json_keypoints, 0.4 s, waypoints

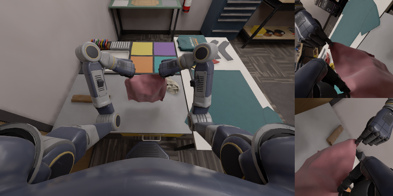R 485 -93 1098, 37 0 -93, 0 100 0, 0, tips 10 41 124, 17 50 125, 6 45 62, -10 43 56, -22 42 51. L 486 98 1098, 38 0 -93, 0 100 -1, 0, tips 12 -41 124, 17 -50 125, 6 -45 63, -10 -43 56, -22 -42 51. Base. Head 0 60. Camera 101 0 1530, 50 0 -87, 0 -100 0
{"right": {"points": [440.4, -93.4, 1209.1, 485.2, -103.4, 1097.7, 485.2, -83.4, 1097.7], "thumb": [10.5, 40.9, 123.6], "index": [17.3, 50.0, 125.2], "middle": [6.4, 45.1, 62.5], "ring": [-9.6, 42.8, 55.7], "little": [-21.8, 41.6, 50.9]}, "left": {"points": [440.4, 98.7, 1209.0, 485.6, 108.1, 1097.7, 485.7, 88.1, 1097.9], "thumb": [12.3, -40.9, 123.8], "index": [17.1, -50.2, 125.3], "middle": [6.3, -44.8, 62.8], "ring": [-10.4, -43.1, 55.8], "little": [-21.9, -42.0, 51.0]}, "base": [0.0, 0.0, 0.000], "head": [0.002, 1.048]}

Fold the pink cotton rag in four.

{"right": {"points": [440.5, -93.3, 1209.1, 485.3, -103.3, 1097.8, 485.2, -83.3, 1097.7], "thumb": [20.2, 76.1, 104.7], "index": [25.0, 14.1, 101.8], "middle": [6.4, 45.2, 62.4], "ring": [-9.7, 43.0, 55.6], "little": [-21.4, 41.2, 51.6]}, "left": {"points": [440.4, 98.9, 1208.9, 485.6, 108.3, 1097.7, 485.7, 88.3, 1097.9], "thumb": [19.7, -76.8, 104.0], "index": [24.7, -13.1, 101.5], "middle": [6.3, -44.5, 63.4], "ring": [-10.7, -43.5, 55.5], "little": [-21.5, -42.0, 51.0]}, "base": [0.0, 0.1, 0.000], "head": [0.004, 1.047]}
